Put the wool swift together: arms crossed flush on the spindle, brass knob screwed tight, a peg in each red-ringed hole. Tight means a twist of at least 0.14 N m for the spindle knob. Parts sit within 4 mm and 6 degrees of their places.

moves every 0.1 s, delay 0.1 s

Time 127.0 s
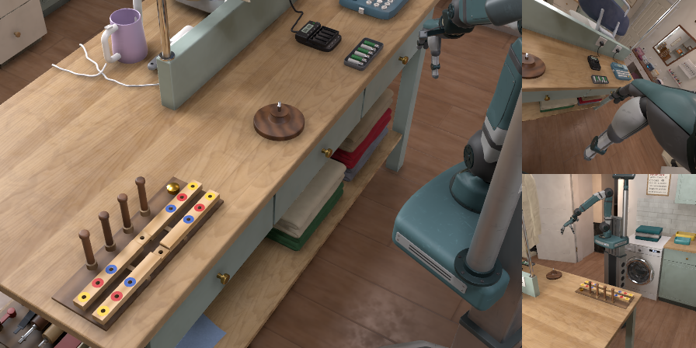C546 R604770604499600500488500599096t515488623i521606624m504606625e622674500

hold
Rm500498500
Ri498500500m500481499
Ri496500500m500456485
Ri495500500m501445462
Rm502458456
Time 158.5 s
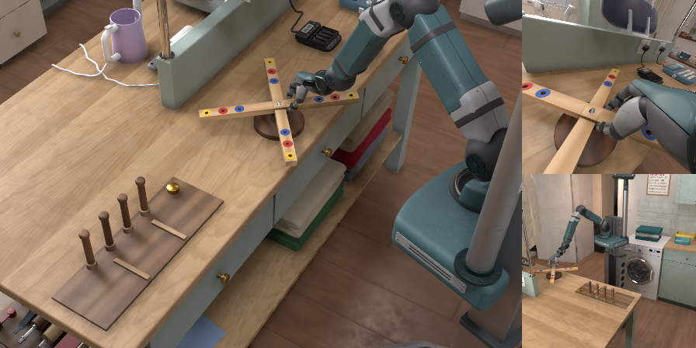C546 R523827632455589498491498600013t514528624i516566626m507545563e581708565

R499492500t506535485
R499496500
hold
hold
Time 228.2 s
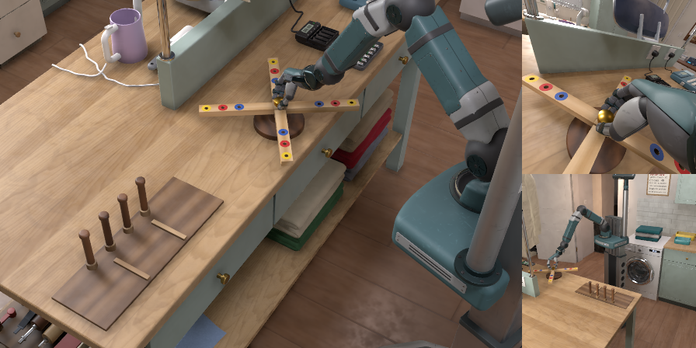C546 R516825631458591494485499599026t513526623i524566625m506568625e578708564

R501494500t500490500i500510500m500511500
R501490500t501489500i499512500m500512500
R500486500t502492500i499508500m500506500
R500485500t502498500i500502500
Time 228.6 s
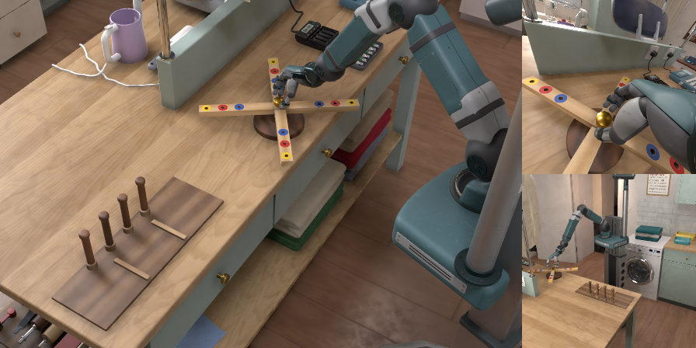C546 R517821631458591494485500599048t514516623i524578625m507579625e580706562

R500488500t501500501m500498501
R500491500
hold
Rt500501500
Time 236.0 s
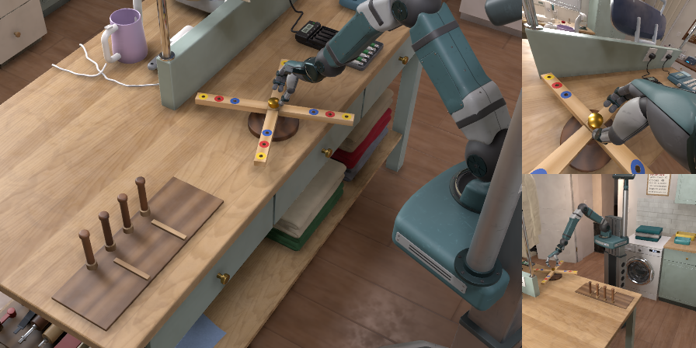C546 R516818631458590494486500599046t515516624i524578625m506576625e581704561

R500498500
hold
hold
R500500500501497498500
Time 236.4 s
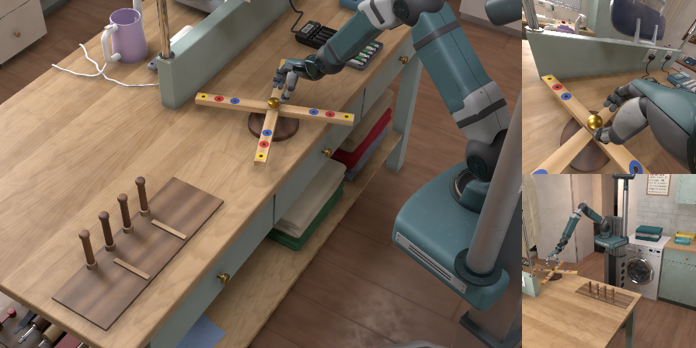C546 R516817631458590494486500599046t515516624i524578625m506577625e581704561

R499500500503494496500
R497500499505490493500
R496500499507487491500
R495500499510482488500
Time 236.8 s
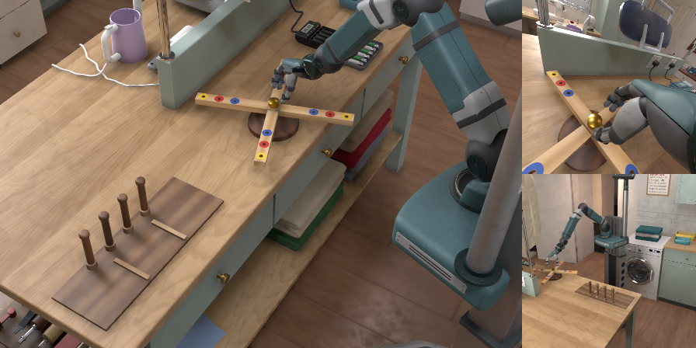C546 R516817631467594495473495596046t515516624i524578625m506577625e580704561

R495501498512479485500
R494501497514475483500
R493501496516472481500
R493502496517470480500
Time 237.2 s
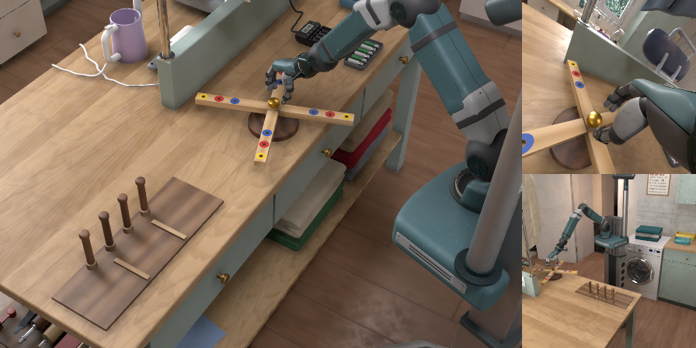C546 R514818630489599507440488579046t515516624i524578625m506577625e579704560

R494503496517470479500
R494502496515472481500
R495501496514476484500
R496502497512480487500
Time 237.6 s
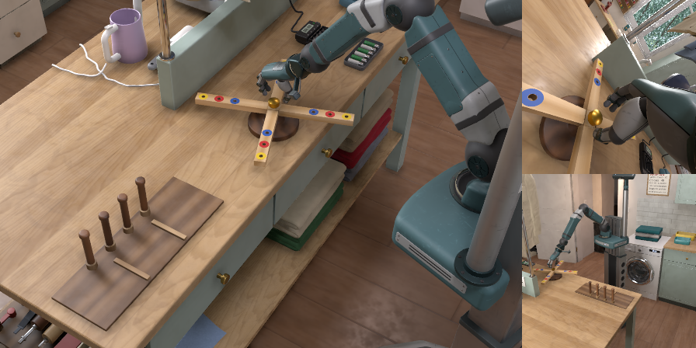C546 R513818630508595529412493547046t515516624i524578625m506577625e576705559

R497503497509484490500
R498507498506489493500
R499511499504494496500
R500512499
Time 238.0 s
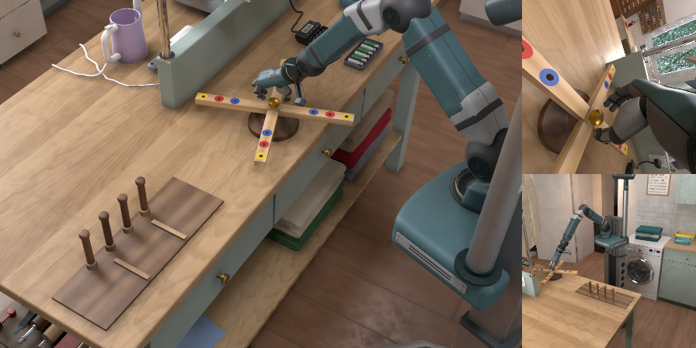C546 R512821629513591540405499531046t515516624i524578625m506577625e575707559

R500510500t500505501i500495500m500496501
R500506500500500500500
Ri500495500m500495500
Rt500505500i500495500m500494500
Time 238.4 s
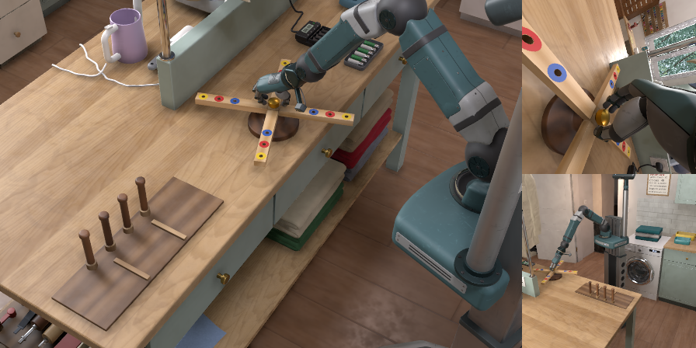C546 R512824629513591541405500531037t515521625i524573625m506574626e574708560

Rt500505500i500495500m500494500
Rt500505500i500495500m500495500
Rt500505500i500495500m500494500
Rt500506500i500499500m500499500
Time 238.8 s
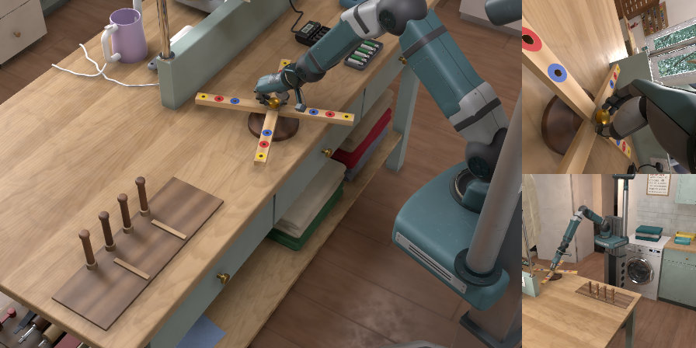C546 R512824629513591541405500531028t515525625i524568626m506568626e574708560

Rt500508498i499496499m500496498
Rt502521493i498490497m500490495
Rt503532486i498483494m499483492
Rt504535485i498482494m499482492
Ri498481494m499482493
hold
R500500499
R500501499
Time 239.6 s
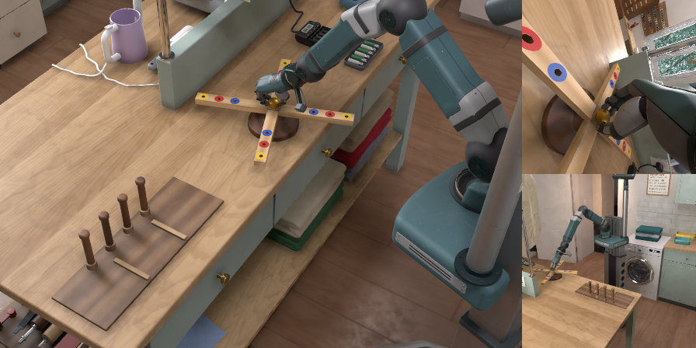C546 R512824630513591541405499531023t515528624i525566625m506566625e574709560

R500502500499501500500
R500502500495505501500
R500502501490511503500
R500503502487515505500
R501503503487516506500
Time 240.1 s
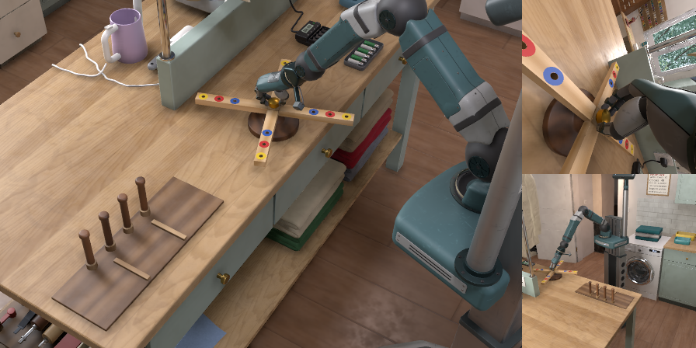C546 R512824629513594531408499540023t514528624i525565625m506566625e574709561

R501503503488517507500t507535485i496484494
R501503503488518507500
R501503503488519508500
R502503503489520509500t513535485
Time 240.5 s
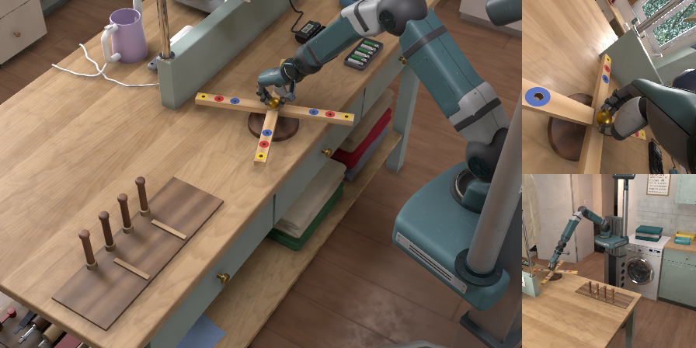C546 R512824630509599512420500560021t508529624i524564625m506566625e574710562

R503503503490520510500
R504503503490520510500
R504504503491520511500t519534485m499482492
R505504504492520512500
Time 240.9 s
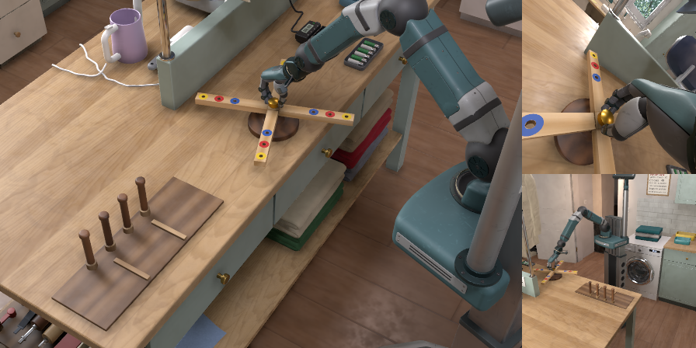C546 R512825629497600498439500579021t506530623i524563625m507568625e575710563

R506504503492520512500
R506504503493520513500t517534485m499480492
R506504503494519513500
R506504503494518513500
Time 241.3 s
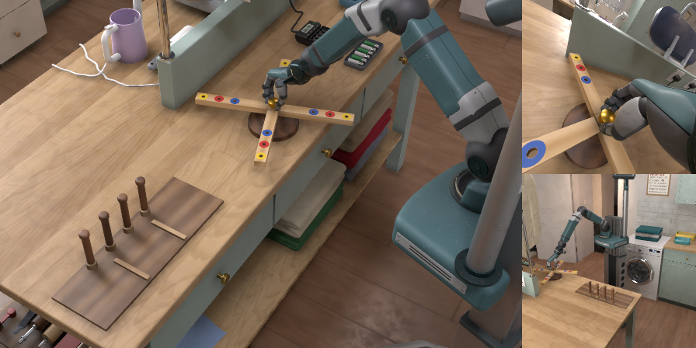C546 R512825629478597492461499592021t509530623i525563625m506568625e576710563

R506505502495517513500t518534485i496483494
R505505501496515513500
R504505501497510509500
Rt519533485i497480492m497481493
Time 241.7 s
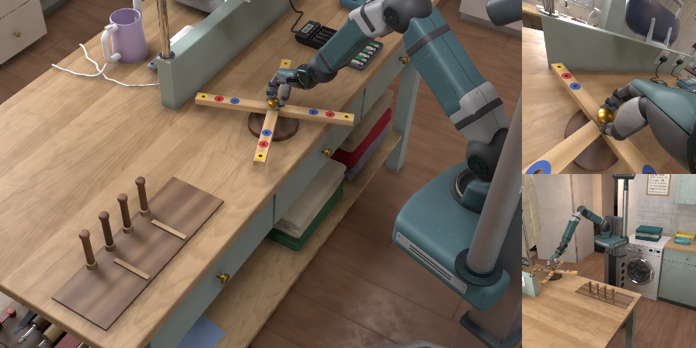C546 R513825630460591493481499598021t509530623i524566626m508567624e577709564

hold
R502505502499502501500t521534484
hold
hold
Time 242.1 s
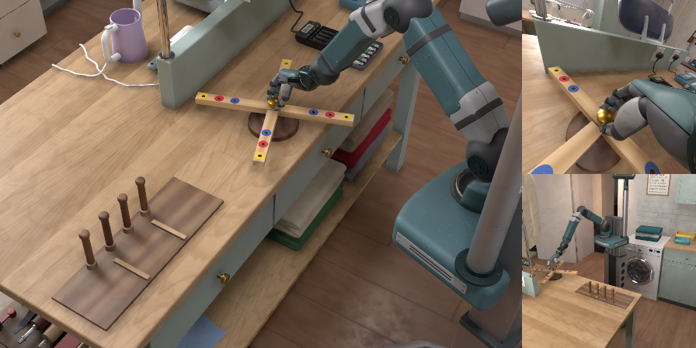C546 R513825630459591494482499598021t509530623i525566626m506566624e577710564

R501504501t514527490i496484494m499487496
R501503501t506509498i498495499m500496499
R501502501t500499500i500501500m500501500
R501500501t501497500i501503500m500503500
R501496501t501495500i501505500m500505501
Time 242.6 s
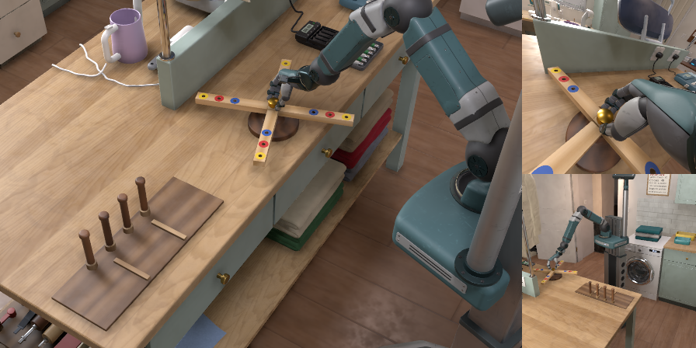C546 R513825630459591493482499598024t508528623i525568626m506567624e577709563

R501491501t504486500i500511499m500514501
R501486500t506486500i499509499m500512501
R501485500t505492501i498505500m500505501
R500487500t503499501
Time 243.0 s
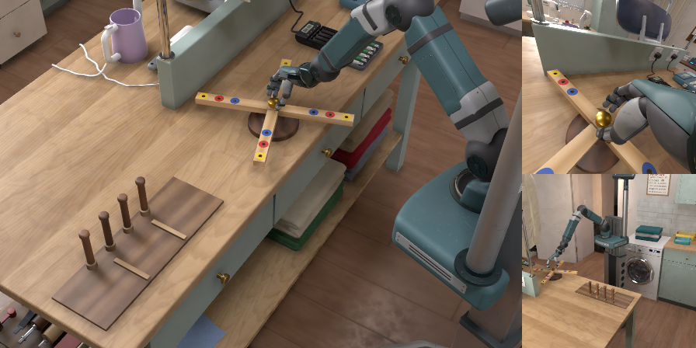C546 R513821630458591493483500599048t513515623i525578625m506580625e578706562

R500492500i499499500
R500496500
Rm500499500
R500500500
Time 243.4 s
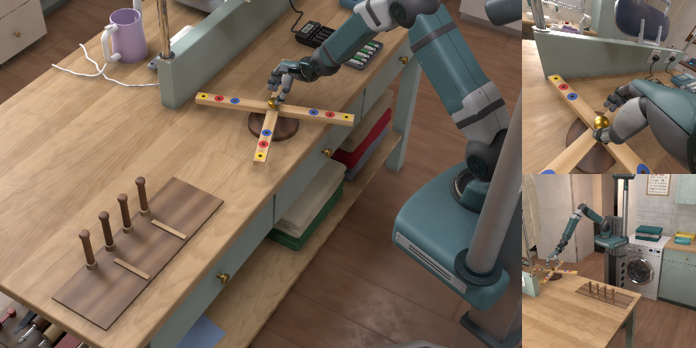C546 R513818630458591493484500599046t515516624i524577625m506577625e579705561

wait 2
Rt500497500i499504501m500496498
Rt500489501i497514502m499480487
Rt500479500i495521500m499472471
Rt501477499i495520499m500473458
Rt501482498i495515497m501486464
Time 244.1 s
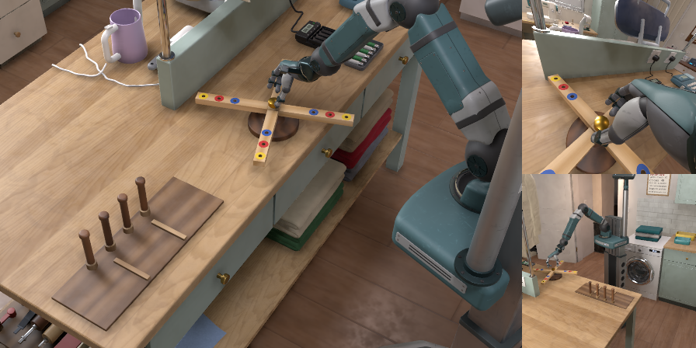C546 R513818630458591493484500599057t515501625i520594627m505552604e579705561

Ri496508498
Rm501499492
Rm500500497
R499500499t500501500i500499500
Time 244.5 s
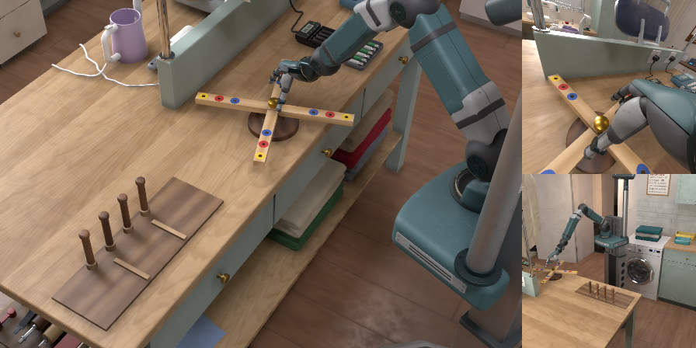C546 R513818630458591493484500599071t516488623i515605624m506543575e579705561

R493499492500499501500
R486499484500498502500t500503501i500497501
R478499476500497503500
R473499472500496504500t500504501i500495501
